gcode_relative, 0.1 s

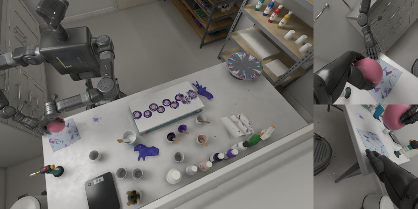R 338 -367 -14, 3 3 -100, 51 86 4, 29, tips 56 104 74, 26 143 97, 5 154 102, -17 145 98, -40 123 85. L 412 -179 159, 0 1 -100, 7 100 1, 74, tips 16 0 125, 21 -89 125, 4 -90 125, -13 -86 122, -28 -86 109. Base. Camera 890 395 1097, -46 9 -89, 19 98 0

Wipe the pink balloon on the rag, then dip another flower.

T1 G91 G1 X0.0 Y0.0 Z0.0 A0.0 B0.0 C0.0 S14.3
T2 G91 G1 X0.4 Y-10.9 Z-12.0 A0.0 B0.1 C-2.1 S59.2
